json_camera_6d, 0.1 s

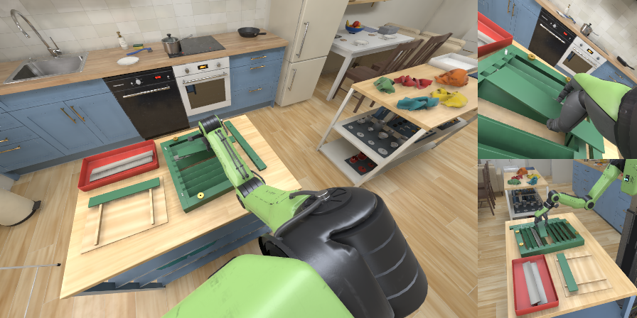R -158 -69 791, 0 63 78, -39 -72 58, 26, tips 16 18 124, 15 74 125, 7 45 63, -10 43 56. Base. Head -35 52. Camera 675, 0 -62 -79
{"arm": {"position": [-0.158, -0.069, 0.791], "rotation": [-0.922, 0.302, -0.244, -0.388, -0.719, 0.577], "gripper": 0.026, "thumb": [0.016, 0.018, 0.124], "index": [0.015, 0.074, 0.125], "middle": [0.007, 0.045, 0.063], "ring": [-0.010, 0.043, 0.056]}, "base": [0.000, 0.000, 0.000], "head": [-0.609, 0.906]}

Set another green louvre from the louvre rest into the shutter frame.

{"arm": {"position": [-0.183, -0.070, 0.792], "rotation": [-0.887, 0.367, -0.280, -0.461, -0.694, 0.553], "gripper": 0.011, "thumb": [0.015, 0.030, 0.122], "index": [0.016, 0.062, 0.123], "middle": [0.007, 0.045, 0.063], "ring": [-0.010, 0.043, 0.056]}, "base": [0.000, 0.000, 0.000], "head": [-0.608, 0.906]}
